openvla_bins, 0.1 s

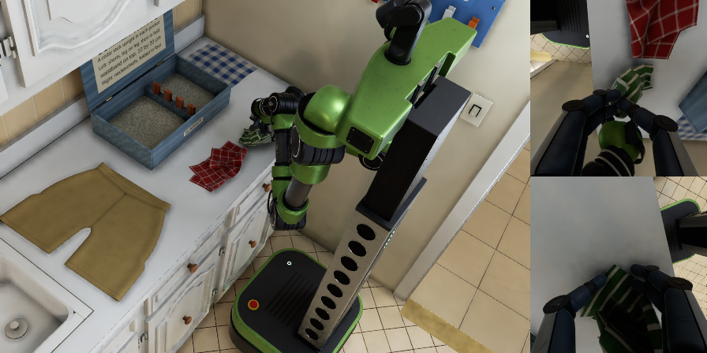R 16 -164 2123, -14 64 75, 60 66 -45, 32, tips 0 -25 145, 12 24 147, -12 24 147. L -8 -171 1978, -2 41 91, -83 -52 22, 0, tips 0 5 143, 12 -6 145, -12 -5 145. Base. Camera 1539, 15 -62 -77

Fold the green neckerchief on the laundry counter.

128 129 129 128 128 128 66 128 128 128 128 128 128 128 128 128 128 128 128 128 128 128 0 128 128 128 128 128 128 128 128 128 128 128 128
